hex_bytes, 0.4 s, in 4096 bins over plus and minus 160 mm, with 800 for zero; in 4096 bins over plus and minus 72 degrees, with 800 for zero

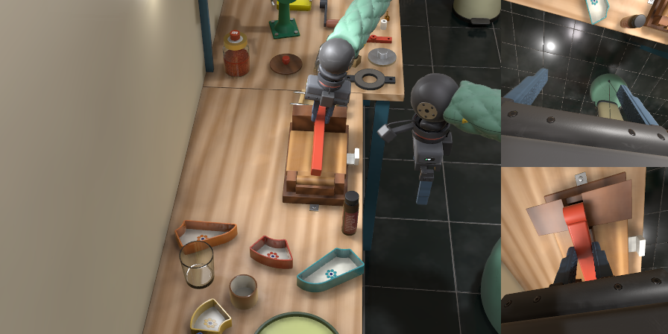R 137 1285 1430, -16 99 3, 98 16 -11, 24. L 301 1064 996, 0 100 0, 11 0 99, 110. Base. Camera 1420, -3 72 70, 100 4 0

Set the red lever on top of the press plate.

7FD7D78AD72680C7F8E1B800800800800800800000800800800
